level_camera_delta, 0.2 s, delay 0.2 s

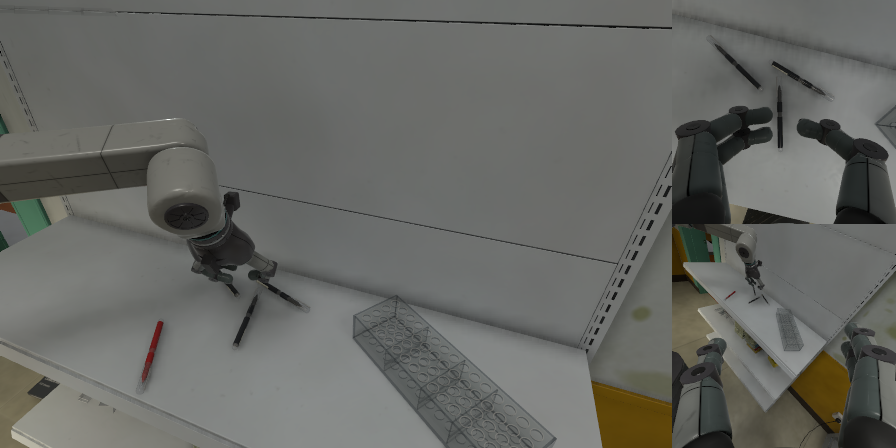R 179 154 -75, -24 35 91, 88 -32 35, 126, tips 0 -75 146, 12 74 147, -12 74 147. L -156 416 499, 8 89 44, 98 1 -19, 23, tips 0 21 129, 12 -19 130, -12 -19 130. Camera 523, 0 53 85, 100 0 0

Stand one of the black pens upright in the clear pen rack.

R500500500 L494548508500493500501t500499500i500499500m500499500
